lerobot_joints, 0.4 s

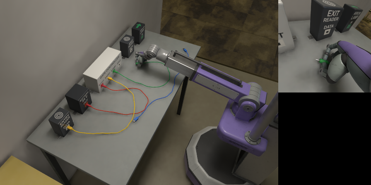R joints -5 101 151 -20 -70 68, 790 21 11, 23 26 -94, 58 -81 -8, 0, tips 18 37 105, 24 55 103, 7 33 70, -8 28 64, -17 31 57. Torso joints 426. Base. Camera 172 1094 1156, 32 -57 -76, -87 -49 0
{"j1.pos": -4.6, "j2.pos": 101.5, "j3.pos": 151.1, "j4.pos": -19.8, "j5.pos": -69.9, "j6.pos": 68.2, "grip.pos": 0, "thumb_x.pos": 17.7, "thumb_y.pos": 36.5, "thumb_z.pos": 105.3, "index_x.pos": 24.0, "index_y.pos": 55.1, "index_z.pos": 103.1, "middle_x.pos": 6.8, "middle_y.pos": 32.6, "middle_z.pos": 70.5, "ring_x.pos": -7.6, "ring_y.pos": 28.0, "ring_z.pos": 64.5, "little_x.pos": -17.0, "little_y.pos": 31.0, "little_z.pos": 56.9, "t1.pos": 426.4, "forward.pos": 0.0, "left.pos": 0.0, "turn_left.pos": 0.0}

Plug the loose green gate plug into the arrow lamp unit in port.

{"j1.pos": 0.8, "j2.pos": 103.1, "j3.pos": 168.7, "j4.pos": -21.7, "j5.pos": -72.8, "j6.pos": 72.6, "grip.pos": 0, "thumb_x.pos": 19.8, "thumb_y.pos": 47.6, "thumb_z.pos": 96.6, "index_x.pos": 20.9, "index_y.pos": 46.1, "index_z.pos": 97.5, "middle_x.pos": 6.8, "middle_y.pos": 32.6, "middle_z.pos": 69.5, "ring_x.pos": -8.1, "ring_y.pos": 28.5, "ring_z.pos": 62.9, "little_x.pos": -16.6, "little_y.pos": 31.1, "little_z.pos": 57.6, "t1.pos": 426.4, "forward.pos": -0.1, "left.pos": -0.2, "turn_left.pos": 0.0}
